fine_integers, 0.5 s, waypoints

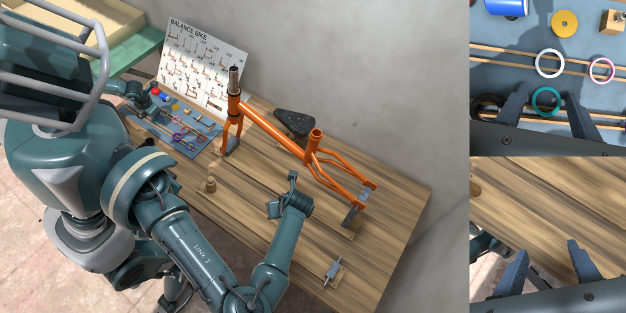R 317 -426 199, 26 26 -93, 71 -70 0, 54. L 444 264 27, 30 -3 -95, -7 -100 1, 52. Base. Camera -114 -582 1106, 45 35 -82, 61 -79 0
31702,-42588,19877,-27216,-11427,-5189,5351,44355,26385,2735,30794,-1103,4709,5167,0,0,0

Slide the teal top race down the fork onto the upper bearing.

31698,-42591,19877,-27217,-11427,-5191,5351,44339,26350,2831,30781,-1114,4715,3267,-10,7,0
